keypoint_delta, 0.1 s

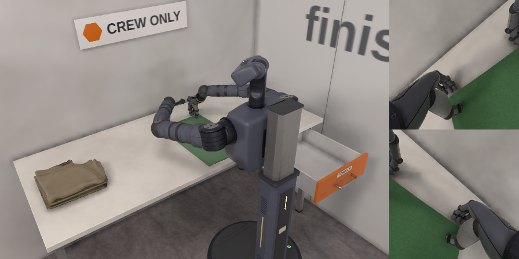R -49 1061 1955, 3 100 -4, -60 5 80, 34, tips 15 22 124, 21 71 125, 4 71 125, -12 72 122, -28 74 109. L -224 1061 1830, 3 100 -4, 55 -5 -83, 33, tips 15 -23 124, 21 -70 125, 4 -71 125, -13 -72 122, -28 -74 109. Base. Camera 1877, -2 51 86, 100 4 0

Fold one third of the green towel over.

R500502500498501504503501497t500502501i500500500m500500500r500498500l500499500 L500502500497501503502501496t500499500i500500500m500500500r500502500l500502500 B500500500
